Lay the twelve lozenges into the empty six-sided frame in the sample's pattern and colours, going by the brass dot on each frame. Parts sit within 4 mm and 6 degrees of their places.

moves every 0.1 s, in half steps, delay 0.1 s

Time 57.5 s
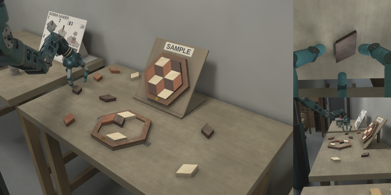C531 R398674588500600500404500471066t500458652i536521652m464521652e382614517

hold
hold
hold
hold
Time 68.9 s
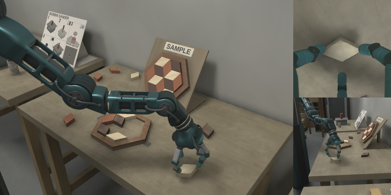C531 R524676435500600500402500520067t500458652i536521652m464521652e442607443

hold
R500516494500508500500t500505500i496498500m504498500
R499530492500516500500
R500528494500514500500t500505500i496498500
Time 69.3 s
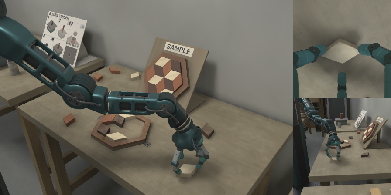C531 R524678435500600500403500524063t500461652i534520652m465520652e442607443

R498518499t500505500i496498500m504498500
R500510500t500505500i496498500
Rt500505500i496498500m503498500
Rt500505500i496498500m503498500
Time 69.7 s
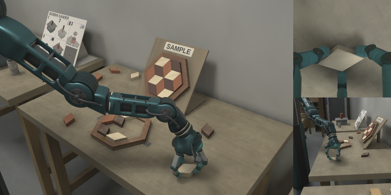C531 R524682434500600500404500528052t500467652i530517652m469518652e444606443

Rt500500501i496498500m499500500
Rt500501500i499499500m501499500
Rt500505498i495497498m506496498
R500496500t500508497i491495497m511494497
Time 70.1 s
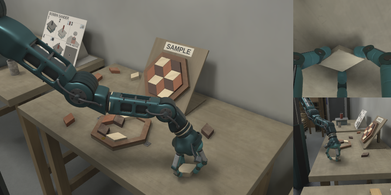C531 R524681434500600500404500528050t500469653i528516652m469518652e444606443

R500478500t500509497i490494496m512493496
R496458502
R487450510502502501500t500507498
R474454522503504503500
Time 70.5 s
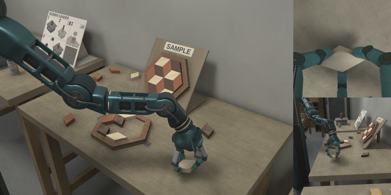C531 R524676434500600500404500528046t500471652i526515651m470517652e442607443

R459462536502508504500
R445474550502512504500
R434486562503514505500
R426496569505516507500
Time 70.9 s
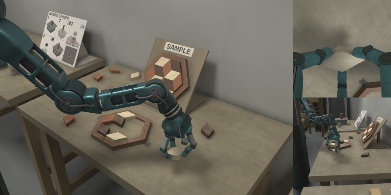C531 R514668443498600502406498535046t500471652i526515651m470517652e434614447

R421500572506516508500
R420500571505516509500
R421500572504516508500
R421500572504516508500
